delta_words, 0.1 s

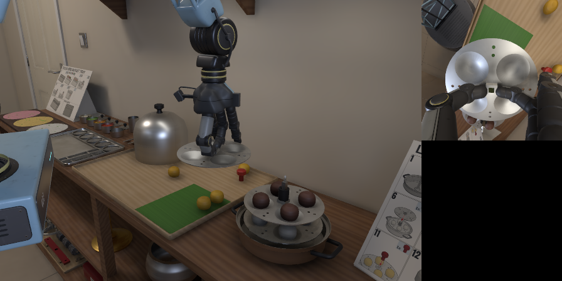R 5 305 779, 0 100 0, 37 0 93, 15, tips 0 -20 157, 30 106 172, 0 18 159, -30 105 172. Camera 1328, 0 34 94, 100 1 0

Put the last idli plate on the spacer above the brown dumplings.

R right 51 up 6 near 28 cw 7 close 15t500513493i500502498m500478487r500503498
